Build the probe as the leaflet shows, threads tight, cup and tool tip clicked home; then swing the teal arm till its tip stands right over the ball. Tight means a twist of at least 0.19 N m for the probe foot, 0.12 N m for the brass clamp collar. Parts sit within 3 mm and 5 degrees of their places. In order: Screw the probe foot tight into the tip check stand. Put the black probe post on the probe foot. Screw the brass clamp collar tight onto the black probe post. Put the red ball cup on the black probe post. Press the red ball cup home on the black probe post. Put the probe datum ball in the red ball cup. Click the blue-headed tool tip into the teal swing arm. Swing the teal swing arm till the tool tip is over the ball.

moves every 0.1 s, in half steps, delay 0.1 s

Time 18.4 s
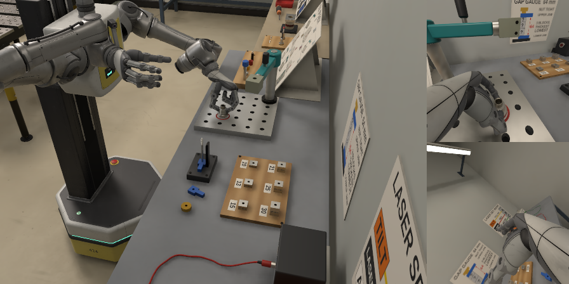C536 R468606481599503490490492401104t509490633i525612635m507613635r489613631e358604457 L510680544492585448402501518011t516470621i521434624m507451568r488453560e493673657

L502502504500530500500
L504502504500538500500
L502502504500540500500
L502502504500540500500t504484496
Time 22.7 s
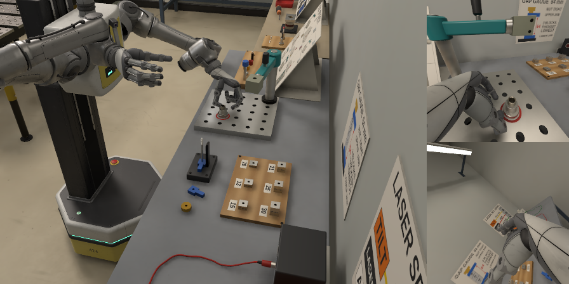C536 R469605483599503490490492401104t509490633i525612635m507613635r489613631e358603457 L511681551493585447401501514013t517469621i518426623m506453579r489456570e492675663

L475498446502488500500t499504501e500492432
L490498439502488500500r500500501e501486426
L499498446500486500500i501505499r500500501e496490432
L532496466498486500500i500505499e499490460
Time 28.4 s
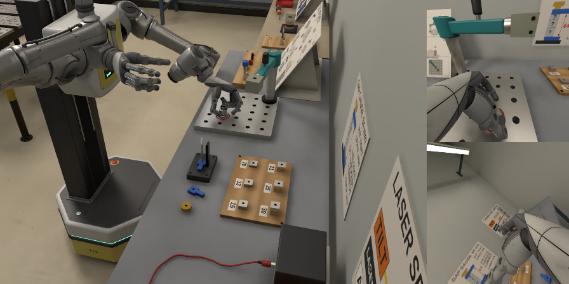C536 R467606479599503490490493401104t509490633i525612635m507613635r489613631e357604457 L513681542510585448401501483026t514483624i518427623m507454580r489456571e491676646

L463500512t503482496
L470500468t501498499
L491498445t499504501
L504496440
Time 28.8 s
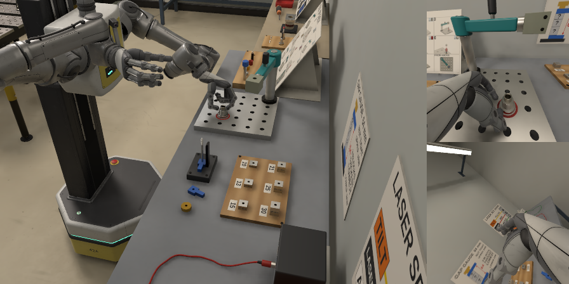C536 R468606482599503490490492401104t509490633i525612635m507613635r489613631e358604457 L509682548510585448402501483011t517467621i518426623m507453581r489456571e490677649

L509498448
L528500470i500502500m500500502e505484482
L543496479e510480501
L534496504m501499504e511486521
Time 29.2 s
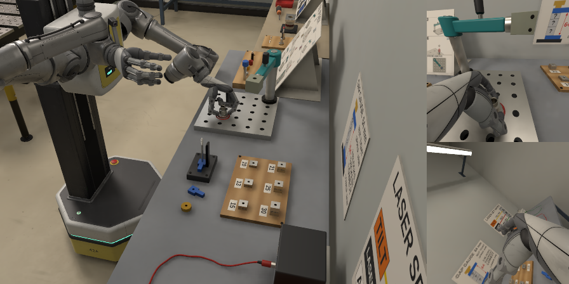C536 R468605483599503490491492401104t509490633i525612635m507613635r489613631e358604457 L510682542511585448402501482017t516473622i518426623m506453576r489456571e490676643

L506502528t502491498m501499504
L482500537t501494499
L474500531t501495499m500500501
L476500527t501496498
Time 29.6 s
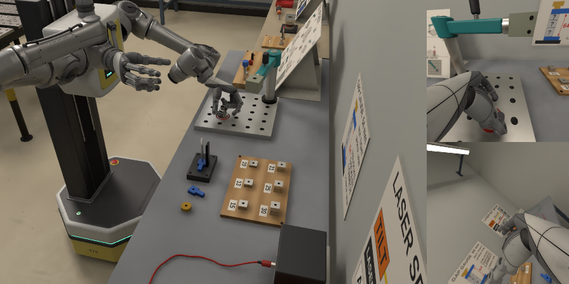C536 R468607479599503489490493401104t509490633i525612635m507613635r489613631e357604457 L514681540510585448401501483017t516472624i517427624m507452580r489456571e491675644

Lt501495497m500502500
Lt502493496m500502500
Lt502492497
Lt502491497
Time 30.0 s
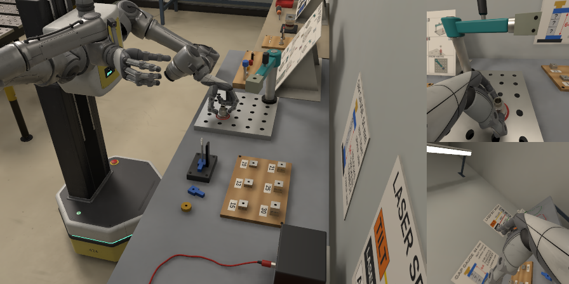C536 R468605482599503490490492401104t509490633i525612635m507613635r489613631e358603457 L510681544510585448402501483019t515475623i517427624m507453580r489456571e490676645

hold
Lt502490497
Lt502489497
L502498504
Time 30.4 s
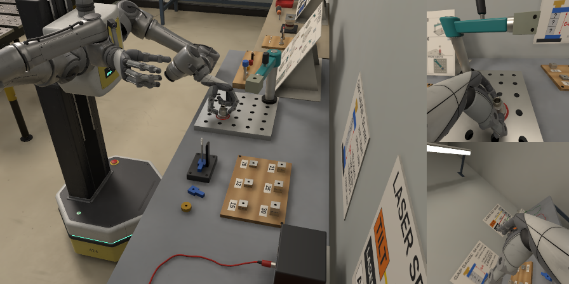C536 R468606482599503490490492401104t509490633i525612635m507613635r489613631e358604457 L510682544510585449401501483019t515475622i517427624m507453580r489456571e491676645

L498496504t502488497
L492496501t502488497
L488496497t502489497
L487496491t502490497
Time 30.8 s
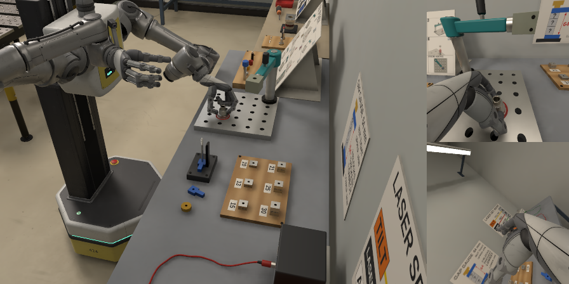C536 R468606481599503490490492401104t509490633i525612635m507613635r489613631e358604457 L509682543510585449401501483015t516470621i517424624m507453580r489456571e490676645

L488498473t500500501
L497498460t499503501i501506498
L526498468t499506502i501506498e505484484
L551496479t499506502i501506498m500500503e512478505
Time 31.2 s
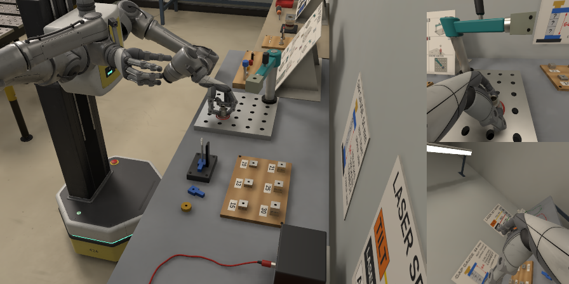C536 R468605484599503490491492401104t509490633i525612635m507613635r489613631e358604457 L509682542511585448402501481011t517467621i517425624m507454576r489456571e490676642

L542494503i500502500m500499504e511484521
L514500529i500499501m501499505e508496535
L498500560t501494499m500499502
L494500574t501494499
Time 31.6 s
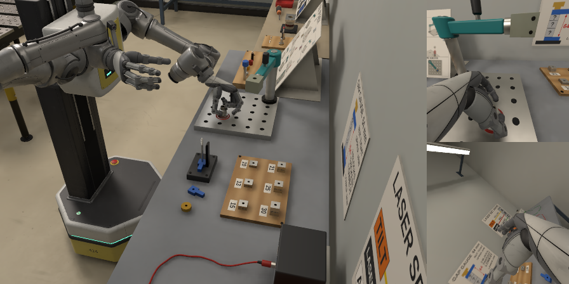C536 R468606479599503490490493401104t509490633i525612635m507613635r489613631e357603457 L514681541510584447401501484020t515478623i518428624m507454579r489456571e491674645

L479502555t502489498i500499500
L461502514t502488498
L470500470t501498500
L493498447t500502501e501486456
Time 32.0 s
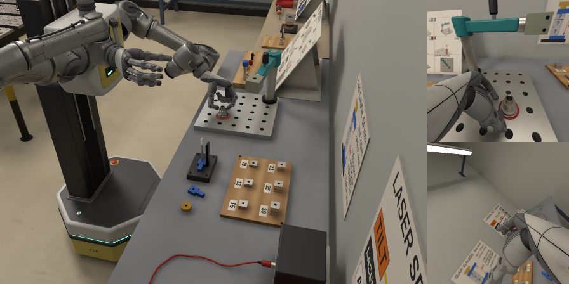C536 R468605482599503490490492401104t509490633i525612635m507613635r489613631e358603457 L509681549510585448402501483013t517469622i518427624m507453581r489456571e490677650

L504498442e501482454
L509498450t500502500e499484458
L528496470m500500502
L545494479
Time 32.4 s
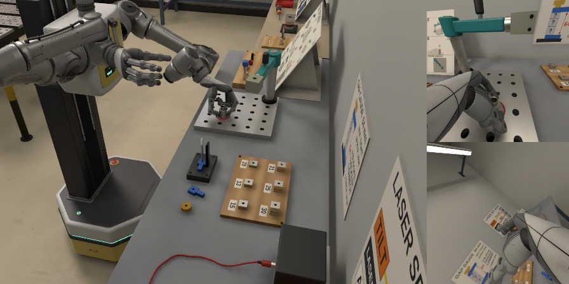C536 R468605484599503490491492401104t509490633i525612635m507613635r489613631e358604457 L510682542511585448402501482016t516473623i518427623m506454576r489456571e490675643

L534494502m501498506
L508502533t502491498m500499505
L494500564t501494499e505508552
L491500578e505508558
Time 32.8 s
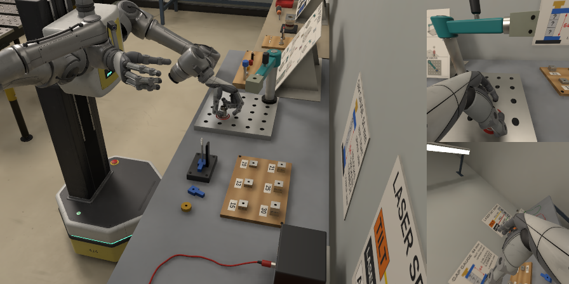C536 R468606480599503490490493401104t509490633i525612635m507613635r489613631e357604457 L514681540510585448401501484018t516474623i518427624m507453580r489456571e491675644

L478502565t502492498
L465502522t502488498
L472500472t501498500m500500499
L491498445t500502501
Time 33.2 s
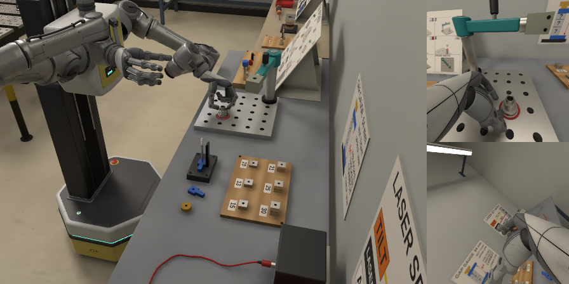C536 R469605483599503490490492401104t509490633i525612635m507613635r489613631e358603457 L509682550510585448402501483012t517468621i518427624m506453581r489456571e491677651

L502498440
L509498448t500502500e501482458
L528496470
L545494479t500501500i499499501
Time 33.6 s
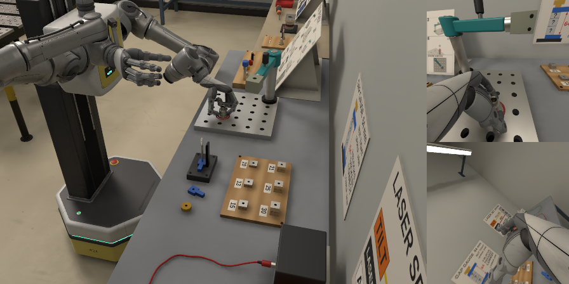C536 R468605484599503490491492401104t509490633i525612635m507613635r489613631e358604457 L510682542511585448402501482015t516472622i518428623m506454575r489456571e490676643

L536494504m501499505
L506502528t502491498m501500506
L480500537t501494499m500499502
L472498528m500499501e499504510
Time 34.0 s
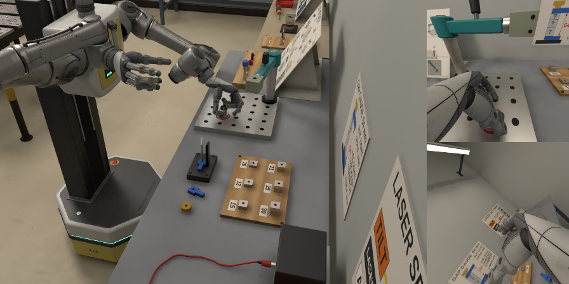C536 R468606479599503490490493401104t509490633i525612635m507613635r489613631e357604457 L514681540510585448401501483015t516472623i517427624m507454580r489456571e491675644

L477500523
Lt501497498
hold
hold
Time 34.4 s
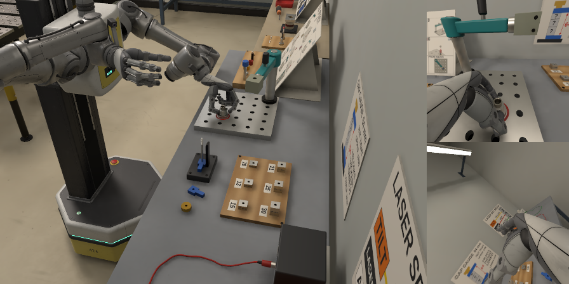C536 R468605482599503490490492401104t509490633i525612635m507613635r489613631e358603457 L511681544510585448402501483017t516473622i517427624m507453580r489456571e491675645

hold
hold
Lt501496500
hold
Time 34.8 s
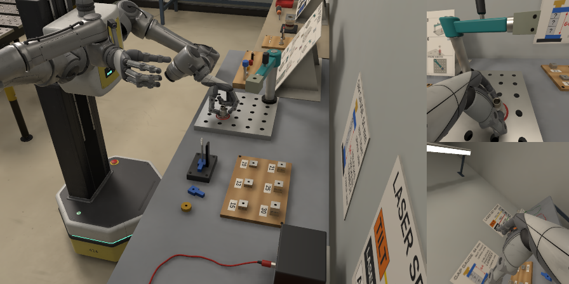C536 R468606482599503490490492401104t509490633i525612635m507613635r489613631e358603457 L511682543510585449401501483016t516472622i517427624m507453580r489456571e491675645

Lt500499500i500502500
Lt500501500i501506500
hold
Li501506499
Li500506499
Li500505500
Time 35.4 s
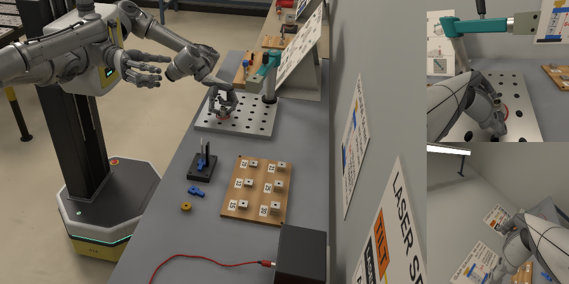C536 R468606481599503490490492401104t509490633i525612635m507613635r489613631e358603457 L511682543510585449401501483015t516474622i518433624m507453580r489456571e491675645

Lt500496499i500504498
Lt501485496i502512493m500500497r500500498
Lt502476493i504520488r500500497
Lt502474492i505522487m500500496r500500497
L500496504500504500500t502474492i504523487m500500497r500500497
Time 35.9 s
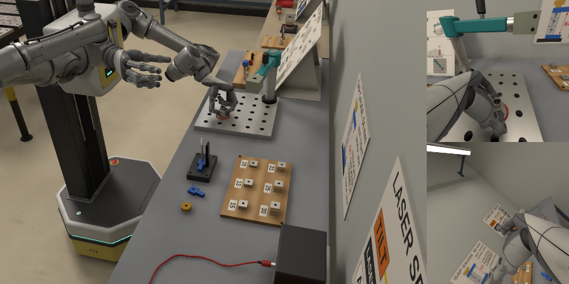C536 R468606481599503490490492401104t509490633i525612635m507613635r489613631e358603457 L511682543510585449401501483012t516472621i519436623m507453578r489456569e491675645

L502496504500516500500t502474491m500500497r500500497
L502498504498530500500t502474491m500500497r500500497
L504498504498538498500t502474490m500500497r500499497
L504498506500540498500t502475491m500500497r500499497
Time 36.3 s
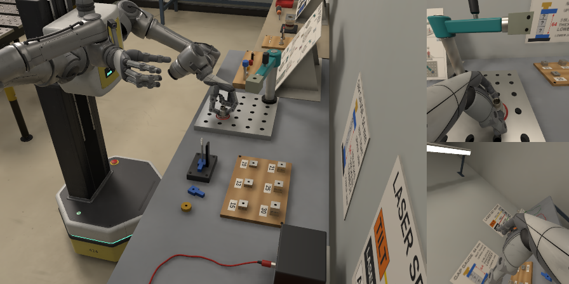C536 R468606481599503490490492401104t509490633i525612635m507613635r489613631e358603457 L511682543502585447400501498011t516471622i519436623m507453573r489456565e491675649

L503498508500542500500t502475491m500500497r500499497e511484547
L506498506500542500500t502475491m500500497r500499497e511482545
L505498508500542498500t502474491m500499497
L505498510498540498500t503475491r500499499
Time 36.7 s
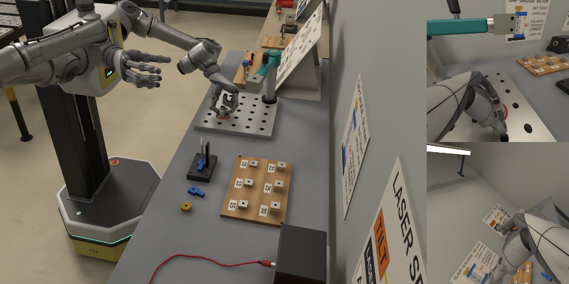C536 R468606481599503490490493401104t509490633i525612635m507613635r489613631e358604457 L510682542487585450404501527010t516471622i520437623m507453569r489455561e493672658

L507498510498540500500t503475490r500499499
L509498513500540500500t502476490
L511498513500540498500t502476490
L513498513498540498500t502476491e513462523
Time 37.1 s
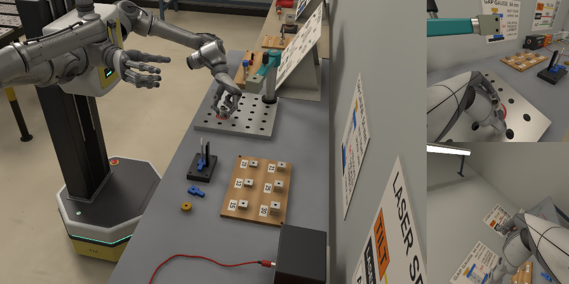C536 R467606481599503490490493401104t509490633i525612635m507613635r489613631e358603457 L509682542473585456416501554008t516469622i520438623m507452568r489454560e495669663

L515496515498540500500t502477491e513460519
L517496515498538500500t502477491
L519496515498524498500t502478491
Lt502478491
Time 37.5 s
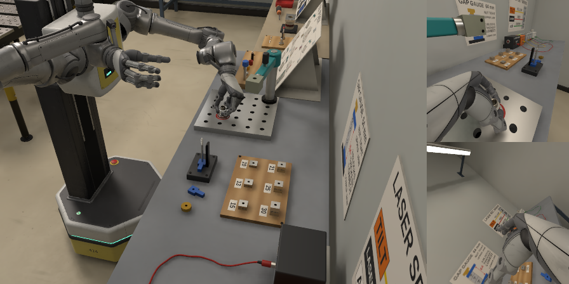C536 R467606481599503490490493401104t509490633i525612635m507613635r489613631e358603457 L508682542462585464433501575006t517468622i520439622m507452568r489454560e497662665

Lt502479491
L521496517500500500500t502479491
Lt502479491
Lt502479491
L502498504t502479491
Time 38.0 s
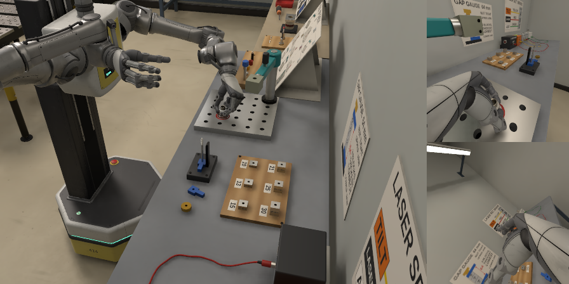C536 R467606481599503490490493401104t509490633i525612635m507613635r489613631e358603457 L508682542461585465435502576005t517467622i520440622m507452568r489454560e497661665

Lt502479491
L504498506t502479491
Lt502480492
L498498502500500500500t502480492 B500500500
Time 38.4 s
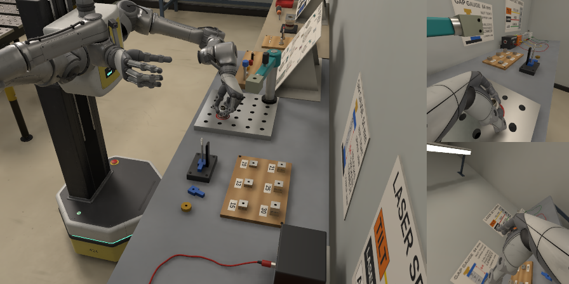C536 R468606482599503490490492401104t509490633i525612635m507613635r489613631e358603457 L507682541461585465435501576004t517466621i521441622m507451567r489454560e497661665

Lt502480492
Lt502480492
Lt502480492
L498498502500500500500t502480492
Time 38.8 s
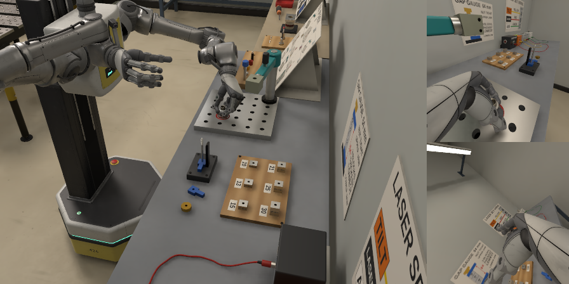C536 R468606482599503490490492401104t509490633i525612635m507613635r489613631e358604457 L507682541460584464435501576004t517466621i521442621m506451566r489454560e497662665

Lt502480492i503516489
Lt501480492
Lt502476490i503520488
Lt502476490
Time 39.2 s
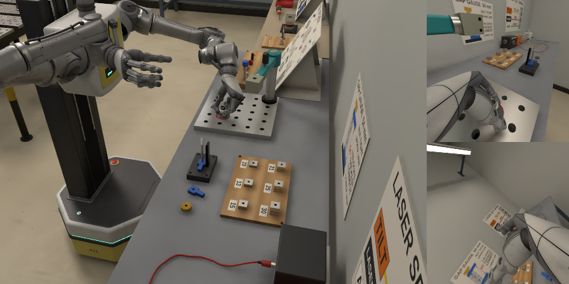C536 R468606482599503490490492401104t509490633i525612635m507613635r489613631e358604457 L507682541459584464435500576003t517466621i520442621m506451566r489454560e497662665

L504496506500498496500t501486496i502511494m500500501
L515494515502496494500t500499500i499500499
L523494520502496494500t500501500i499498499
Lt500501499
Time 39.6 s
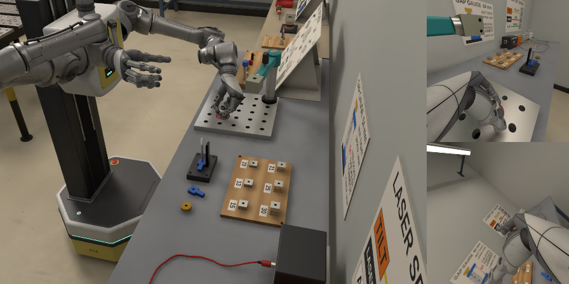C536 R468606481599503490490493401104t509490633i525612635m507613635r489613631e358604457 L507682541460584464434501575004t517467622i520442623m506450566r489454560e497662665

L519498515t500500499i500501498
L515498513500498498500t500499499i500502498
Lt500500498i500500497r500500501
Lt500504499i499492498m500501505r500502505
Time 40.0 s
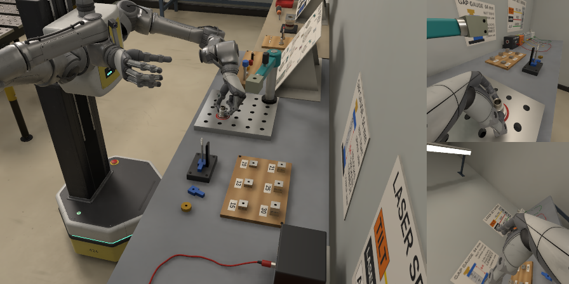C536 R468606482599503490490492401104t509490633i525612635m507613635r489613631e358603457 L510681543462585464433502574014t516473622i519435624m506451567r489454560e497661666

L502498504t499504500i498490499m500501506r500503507
Lt499504500i498490500m500502508r500502507
L498498502500498500500t499504500i499495501m500501508r500501506
L498498502500496500500t499507502i499495501
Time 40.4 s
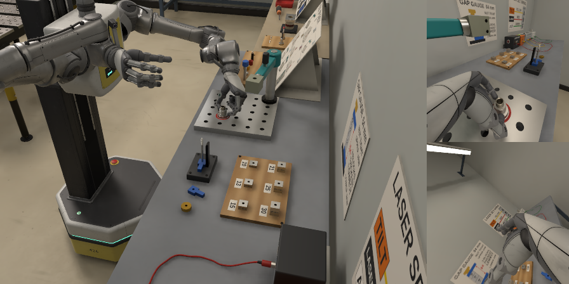C536 R468606482599503490490492401104t509490633i525612635m507613635r489613631e358604457 L511681544462585464433502574023t515477622i517424622m506453574r489457568e498661667

L498498502500496500500t499505501m500500504
Lt500501500r500500501
Lt500498499
hold
L502492504t500497500
